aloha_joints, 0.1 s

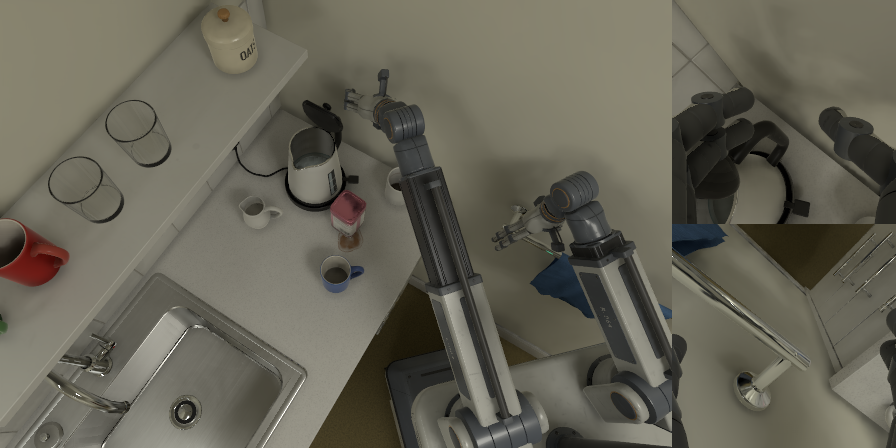R joints -14 114 6 0 -114 -76, 429 -74 1082, 0 0 -100, 0 100 0, 126, tips 0 -75 146, 12 74 147, -12 74 147. L joints 6 112 195 -1 -60 73, 809 249 1230, 78 10 -62, -8 -96 -25, 42, tips 0 32 145, 12 -27 146, -12 -28 147. Torso joints 646. Camera 143 467 2137, 37 -8 -93, -23 -97 0
[0.096, 1.950, 0.195, -0.024, -1.052, 1.273, 0.34, 0.000, 0.032, 0.145, 0.012, -0.027, 0.146, -0.012, -0.028, 0.147, -0.250, 1.983, 0.006, -0.001, -1.983, -1.321, 1.00, 0.000, -0.075, 0.146, 0.012, 0.074, 0.147, -0.012, 0.074, 0.147, 0.646]

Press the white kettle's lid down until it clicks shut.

[0.165, 1.948, 0.222, 0.170, -1.096, 1.214, 0.27, 0.000, 0.027, 0.145, 0.012, -0.022, 0.146, -0.012, -0.023, 0.147, -0.250, 1.983, 0.006, -0.001, -1.983, -1.321, 1.00, 0.000, -0.075, 0.146, 0.012, 0.074, 0.147, -0.012, 0.074, 0.147, 0.646]
